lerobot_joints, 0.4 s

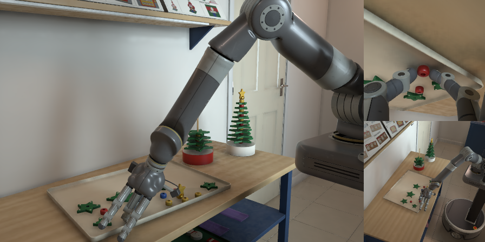R joints -72 49 -19 103 25 5 -92, 465 527 28, 38 28 -88, -59 80 -1, 21, tips 0 -25 176, 30 121 161, 0 18 178, -30 125 157. Torso joints 731. Base. Camera -318 916 482, 78 -59 -20, -60 -80 -1
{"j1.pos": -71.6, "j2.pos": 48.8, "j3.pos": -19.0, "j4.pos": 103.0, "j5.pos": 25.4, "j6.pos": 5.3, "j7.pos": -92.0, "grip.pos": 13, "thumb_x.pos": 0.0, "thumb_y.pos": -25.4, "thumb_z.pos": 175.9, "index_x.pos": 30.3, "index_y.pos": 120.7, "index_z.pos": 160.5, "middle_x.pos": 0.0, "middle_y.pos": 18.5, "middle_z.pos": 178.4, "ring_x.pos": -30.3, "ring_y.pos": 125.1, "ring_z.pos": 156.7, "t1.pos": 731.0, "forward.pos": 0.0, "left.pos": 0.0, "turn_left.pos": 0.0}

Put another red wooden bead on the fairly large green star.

{"j1.pos": -71.4, "j2.pos": 48.9, "j3.pos": -18.8, "j4.pos": 102.9, "j5.pos": 25.4, "j6.pos": 5.2, "j7.pos": -92.0, "grip.pos": 2, "thumb_x.pos": 0.0, "thumb_y.pos": -16.0, "thumb_z.pos": 172.3, "index_x.pos": 30.3, "index_y.pos": 117.7, "index_z.pos": 162.5, "middle_x.pos": 0.0, "middle_y.pos": 4.8, "middle_z.pos": 172.8, "ring_x.pos": -30.3, "ring_y.pos": 118.1, "ring_z.pos": 162.7, "t1.pos": 730.9, "forward.pos": 0.1, "left.pos": 0.0, "turn_left.pos": 0.0}
